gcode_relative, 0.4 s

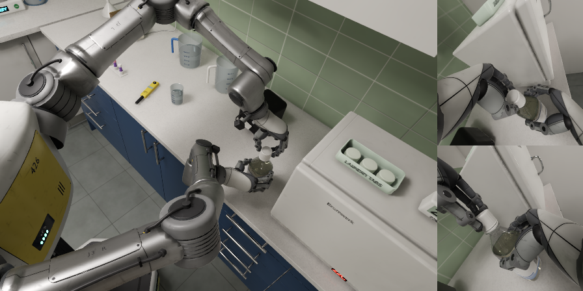R 666 251 122, 65 68 -34, 72 -70 0, 66, tips 12 9 134, 25 91 135, 6 91 135, -11 89 131. L 673 260 212, 1 0 -100, -98 22 -1, 26, tips 15 -27 134, 26 -72 136, 6 -66 134, -11 -47 60. Camera 453 -255 874, 8 62 -78, 100 -1 9

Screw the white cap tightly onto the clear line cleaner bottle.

T1 G91 G1 X-0.2 Y-0.5 Z-0.2 A0.0 B0.0 C0.0 S68.3
T1 M100 (thumb) 2.0 -29.1 4.0
T1 M100 (index) 1.0 17.1 1.0
T1 M100 (middle) -0.4 10.8 1.2
T1 M100 (ring) -0.6 6.9 0.7
T2 G91 G1 X0.1 Y-0.6 Z3.2 A0.0 B-1.3 C1.5 S28.8
T2 M100 (thumb) -1.0 29.0 9.0
T2 M100 (index) 1.9 -18.6 6.0
T2 M100 (middle) 0.0 -8.0 3.0
